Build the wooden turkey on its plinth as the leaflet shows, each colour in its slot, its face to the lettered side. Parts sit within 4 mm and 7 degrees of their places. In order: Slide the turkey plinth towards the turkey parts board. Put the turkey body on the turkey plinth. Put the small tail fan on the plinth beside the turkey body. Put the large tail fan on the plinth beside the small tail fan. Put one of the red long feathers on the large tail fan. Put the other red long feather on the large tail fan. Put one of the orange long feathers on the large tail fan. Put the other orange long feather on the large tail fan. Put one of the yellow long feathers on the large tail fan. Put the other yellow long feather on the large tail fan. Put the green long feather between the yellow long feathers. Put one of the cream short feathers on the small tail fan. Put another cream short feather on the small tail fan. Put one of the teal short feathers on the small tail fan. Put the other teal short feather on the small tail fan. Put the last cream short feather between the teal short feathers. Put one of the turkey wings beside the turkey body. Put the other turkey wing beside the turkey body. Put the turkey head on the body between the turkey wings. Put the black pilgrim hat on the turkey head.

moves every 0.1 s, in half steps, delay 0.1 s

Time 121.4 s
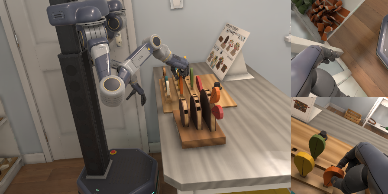C523 R534606541505596527600495499005t515533624i516561626m506544574r490540566l479539560e463587466 L464689666458591506410458512096t515512623i521394624m504394625r487393622l472396602e401596638

Rt500502500i500495500
Rt500505498i500495498l500500499
Rt501510496i502490496m500500497r500500497l500500497
R500496500t501515494i502487494
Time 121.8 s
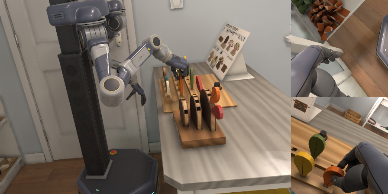C523 R534606540505596527600495499002t515534625i516558626m506544574r490540566l479539560e463587466 L464689666458591506410458512096t515512623i521394624m504394625r487393622l472396602e402596638

R500488500t501514495m500500497r500500497l501500497
R498474502i502487495m500500497r500500497l501501498
R498458500498500500500m500500497l501501498e527472492
R498442494488498499500m500500497r500500497l500500498e549446488
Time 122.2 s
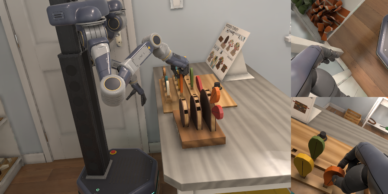C523 R534604541505596527600495499000t515535624i516557625m506544571r490540562l479540556e464586466 L464689666458591506410458512096t515512623i521394624m504394625r487393622l472396602e402596638

R501428490478498500500e569426489
R501422482470498500500m500500497r500501497l500500498e573414495
R502424472466498500500e560410498
R504432466464500499500m500500497r500501498l500501498e548412499
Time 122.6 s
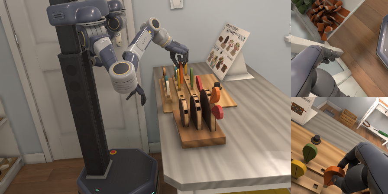C523 R535589537505599513600495501000t515535624i516557625m506544567r490540559l479540554e477571464 L464689666458591506410458512096t515512623i521394624m504394625r487393622l472396602e401596638

R509440463464498499500e534418498
R513448455466498500500m500500497r500501499l500501498
R520458449466500500500
R530474446464498499500
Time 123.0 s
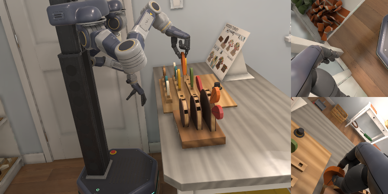C523 R537576528505599486600495504000t515535624i516557625m506544564r490541557l478541552e485554463 L464689666458591506410458512096t515512623i521394624m504394625r487393622l472396602e402596638

R540490445464498499500m500501499r499501499
R546514449466498500500
R547536457470498498500e504488502
R533540466478500498500
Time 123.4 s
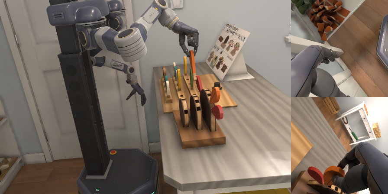C523 R546574515505592461600497506001t515535624i516557625m506545562r490542556l478541551e486546464 L464689666458591506410458512096t515512623i521394624m504394625r487393622l472396602e401596638

R512530477488500499500
R501516488
hold
R498500500500500498500
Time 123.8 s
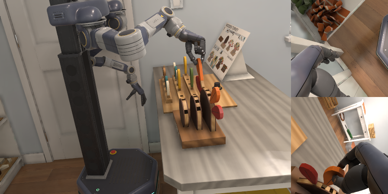C523 R550580509506587451600497507001t515535624i516557625m506545562r490542556l478541551e485546463 L464689666458591506410458512096t515512623i521394624m504394625r487393622l472396602e401596638

hold
hold
hold
R496502498498502498500
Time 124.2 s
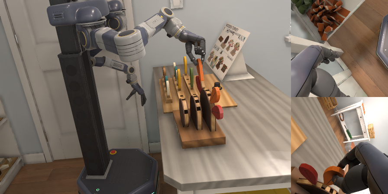C523 R550580509506587451600496507001t515535624i516557625m506545562r490542556l478541551e485546463 L464689666458591506410458512096t515512623i521394624m504394625r487393622l472396602e401596638

R494504496498504496500
R494504494500502496500
R497506492
R499506492
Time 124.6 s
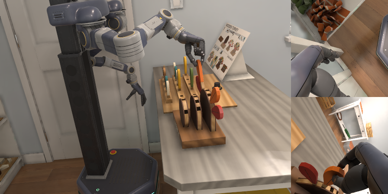C523 R550581507507586450600494505001t515535624i516557625m506545562r490542556l478541551e484547462 L464689666458591506410458512096t515512623i521394624m504394625r487393622l472396602e401596638

R498506494
R498506494
R498506494
R499506492
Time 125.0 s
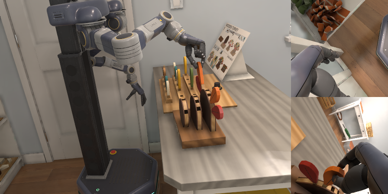C523 R550583506507586450600494505001t515535624i516557625m506545562r490542556l478541551e482548461 L464689666458591506410458512096t515512623i521394624m504394625r487393622l472396602e401596638

R499506492
R498506494
R498506494
R499506492
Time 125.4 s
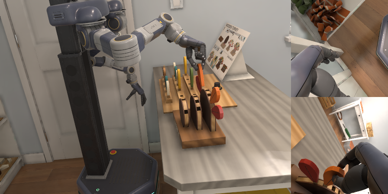C523 R550585504508587450600494505001t515535624i516557625m506545562r490542556l478541551e481549460 L464689666458591506410458512096t515512623i521394624m504394625r487393622l472396602e401596638

R497506492
R496506494
R498506496
hold
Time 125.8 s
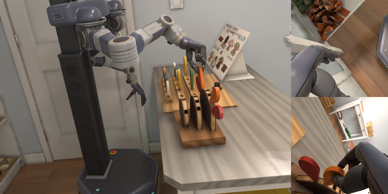C523 R550587502508586450600494505001t515535624i516557625m506545562r490542556l478541551e479550460 L464689666458591506410458512096t515512623i521394624m504394625r487393622l472396602e401596638

R498500498
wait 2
R498502498t501510497i502490496
Rt500503499i500497499
Rt500499500i500501500
R498500498t500498500i500502500
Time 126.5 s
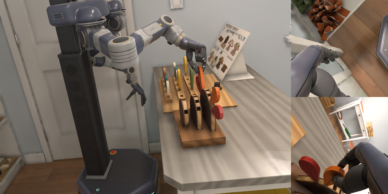C523 R550587502508586450600494505002t515535624i516558625m506545562r490542556l478541551e479551459 L464689666458591506410458512096t515512623i521394624m504394625r487393622l472396602e401596638

R498496502t500497500i500503500
R497490508t500496500i499504500e508488505
R496476524t500491500i499510500m500499505r500500503l500499504e521482514
R493462540m500499504r500499504l500499503e533478518
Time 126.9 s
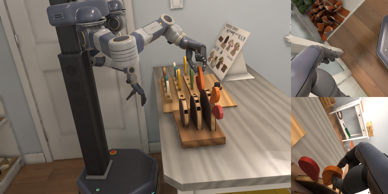C523 R550586503507586450600494505008t515531624i515562625m506545562r490542556l478541551e479550460 L464689666458591506410458512096t515512623i521394624m504394625r487393622l472396602e401596638

R488462559506502500500m500499507r500498507l501498505e542482525
R483470575512502501500m500500503r500499504l500500503e550490536
R478486587516502501500i500501500m500500502r500501503l500500503e551498540
R471508594518500501500m500500502r500500502l500500502e551510546
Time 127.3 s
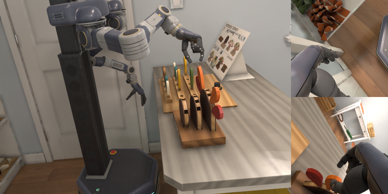C523 R548579517507589456600494504018t515524624i515570625m506544569r490541563l478540556e488546465 L464689666458591506410458512096t515512623i521394624m504394625r487393622l472396602e401596638

R467520596520500501500r500499503e547502547
R467528594522502502500m500500502l501500501e541500541
R467534590522502502500m500500502l501500501e539516545
R470538588522502502500m500500502e537530549
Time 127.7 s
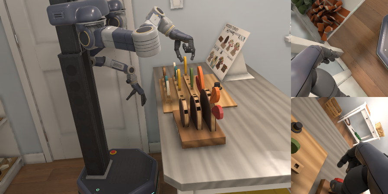C523 R541584539506595470600495502018t515524624i515571625m507544571r490540566l478540558e499547475 L464689666458591506410458512096t515512623i521394624m504394625r487393622l472396602e402596638

R472542584520502499500m500500502l500500501e533536548
R472546578518500499500m500500502l500499501e527536548
R478540559512500501500
R485530535508500501500
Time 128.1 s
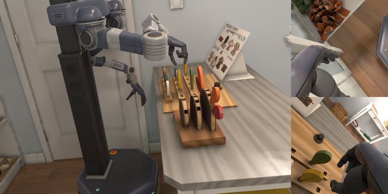C523 R535594557505598484600495501018t515524624i515571625m507543573r490540566l478539559e506554486 L464689666458591506410458512096t515512623i521394624m504394625r487393622l472396602e401596638

R493518516
hold
hold
hold
hold
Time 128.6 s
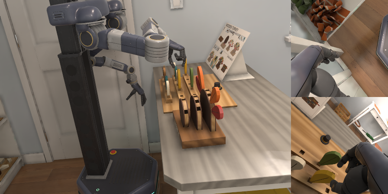C523 R534597561505599486600495500018t515524624i515571625m507543574r490540566l478539560e507557490 L464689666458591506410458512096t515512623i521394624m504394625r487393622l472396602e401596638

R500512502500498500500t500502500i500497500
R500526502500496500500t500503500i500496500
R498534500500496500500i500496500
R498534500t500503501i500496500
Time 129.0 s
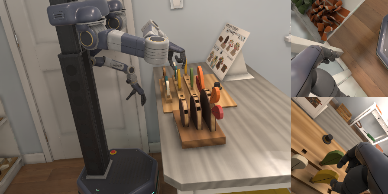C523 R535601561505599486600495502014t515526624i515568625m507543574r490540566l478539560e507559489 L464689666458591506410458512096t515512623i521394624m504394625r487393622l472396602e401596638

R498526500i500496500
R498514500t500503500i500496500
Rt500505500i500496500
R498500500t500505500i500495500
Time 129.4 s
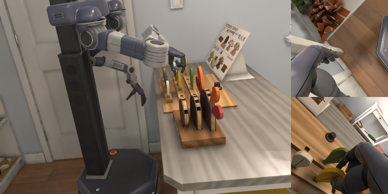C523 R534606561505599486600495503009t515529624i515563625m507543574r490540566l478539560e506562489 L464689666458591506410458512096t515512623i521394624m504394625r487393622l472396602e401596638

Rt500504500i501495500
Rt500505500i501495500
Rt500505500i501495500
Rt500502499i500498499
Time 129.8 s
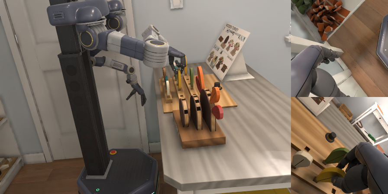C523 R534606561505599486600495503002t515534625i516558626m507544574r490540566l478539560e506562489 L464689666458591506410458512096t515512623i521394624m504394625r487393622l472396602e401596638

R498496500t501507497i501492497m500500499r500500499l501501499
R498490500t501512495i502487495m500500497r500500497l501501497
R498474500t501514495i502487495e504484496
R498462494i502487495m500500497r500500497l501500497e503478492
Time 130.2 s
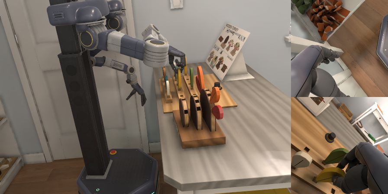C523 R534605561505599486600495503000t515535624i516557625m507544572r490540564l479540557e506562489 L464689666458591506410458512096t515512623i521394624m504394625r487393622l472396602e401596638

R500458466502500500500m500500497r500500497e483482461
R505460434506500500500t502513496m500500497l500500498e457486431
R508458414508500501500m500500497r500500497l500500498e436490411
R509456406508500501500e422492408
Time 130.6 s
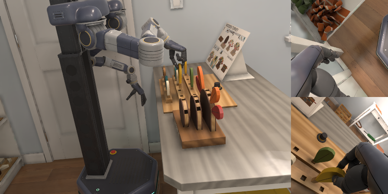C523 R535596552505599489600495503000t515535624i516557625m507544568r490540561l479540555e502558481 L464689666458591506410458512096t515512623i521394624m504394625r487393622l472396602e402596638

R509456404510498501500m500500497r500501497l500501498e410496415
R509456406510498501500
R509456404510500501500m500500497r500501498l500501498
R509458404510500501500
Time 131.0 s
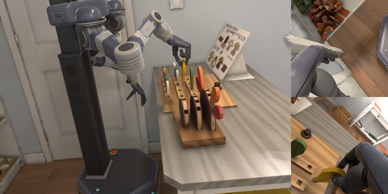C523 R538586531505600496600495503000t515535624i516557625m507544565r490541558l478541552e483557463 L464689666458591506410458512096t515512623i521394624m504394625r487393622l472396602e402596638

R509458404510500501500e413506460
R509458404510500501500m500501498r500501499l500501499
R507456406510500499500
R507456406510500499500
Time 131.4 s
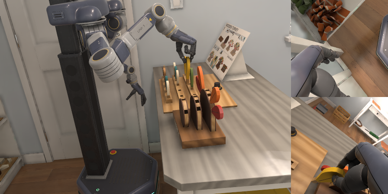C523 R540577510504600504600496503001t515535624i516557625m507545563r490541557l478542551e464559454 L464689666458591506410458512096t515512623i521394624m504394625r487393622l472396602e402596638

R511456407510500501500r499502499
R513456407510498501500e473492492
R515460405510498501500e478484492
R519462405510500501500
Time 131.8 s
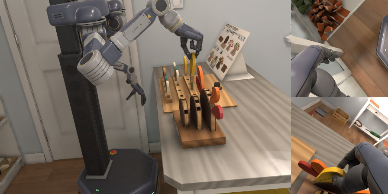C523 R542567489504599513600495503001t515535624i516557625m507545562r490543556l478542551e455559452 L464689666458591506410458512096t515512623i521394624m504394625r487393622l472396602e402596638

R521466403510500501500
R523472403508500501500
R525482404508500501500
R525494410508500499500e520484501
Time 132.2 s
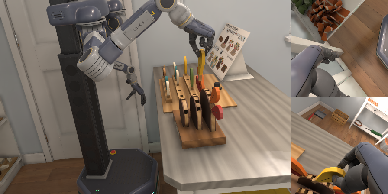C523 R547561467503598521600496503001t515535624i516557625m507545562r489543556l478542551e456556452 L464689666458591506410458512096t515512623i521394624m504394625r487393622l472396602e402596638

R521520427506500498500e514498503
R518540449504500500500e512512505
R512542477
R504532496500502500500
